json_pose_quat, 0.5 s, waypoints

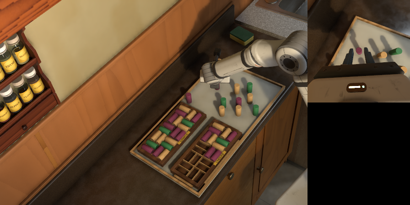R 635 -46 986, 39 -48 -78, -78 -62 -1, 33. Base. Camera -170 787 2174, 56 -36 -74, -66 -74 -14
{"arm": {"position": [0.635, -0.046, 0.986], "rotation": [0.140, 0.850, -0.411, 0.299], "gripper": 0.033}, "base": [0.000, 0.000, 0.000]}

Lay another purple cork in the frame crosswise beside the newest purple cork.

{"arm": {"position": [0.635, -0.047, 0.959], "rotation": [0.142, 0.849, -0.414, 0.295]}}
